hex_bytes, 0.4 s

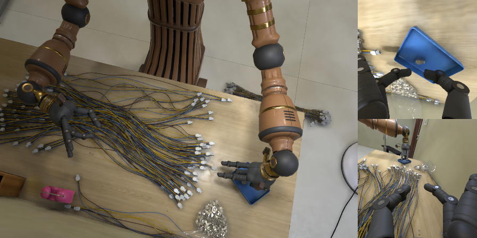R -276 879 249, 86 18 -47, -39 -38 -84, 28, tips 0 -24 145, 23 103 129, 0 22 147, -23 103 129. L 245 1017 92, -25 96 -14, 89 17 -42, 23, tips 0 21 129, 23 -102 129, 0 -19 131, -23 -102 130. Camera 1056, 1 95 31, 100 -1 0

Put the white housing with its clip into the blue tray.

800800800800800800C6580080080080080080080080080080080080077D78258E8117EC7F9D18800800800800800800800800800800800800
